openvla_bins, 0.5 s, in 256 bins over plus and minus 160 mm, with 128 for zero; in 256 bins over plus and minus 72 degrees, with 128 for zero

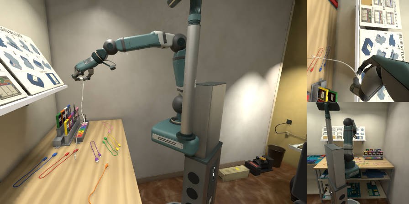R -384 -114 794, -48 67 57, -68 13 -72, 2, tips 20 35 106, 20 60 108, 6 45 63. Base. Camera 501, 3 -98 -20

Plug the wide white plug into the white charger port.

94 83 195 128 144 135 0 128 128 128 128 128 128 128 128 128 128 128 128
